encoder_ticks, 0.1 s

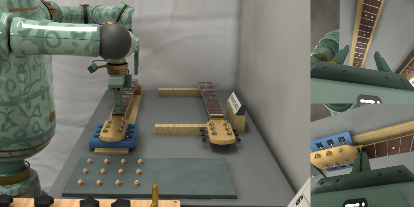R joints 93 -4 -101 96 -124 96 73, 344 94 63, 0 0 -100, 1 100 0, 4. L joints 78 76 -69 134 127 -117 6, 343 313 141, 0 0 -100, 100 0 0, 75. Torso joints 341. Base. Camera 502 -1183 469, -3 96 -29, 100 3 -1
3107,1997,900,3140,641,3136,2876,4,2935,2912,1259,3572,3496,720,2116,75,341,0,0,2048

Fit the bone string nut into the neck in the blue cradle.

3096,1995,890,3131,634,3126,2877,0,2935,2911,1259,3569,3496,720,2113,75,341,0,0,2048
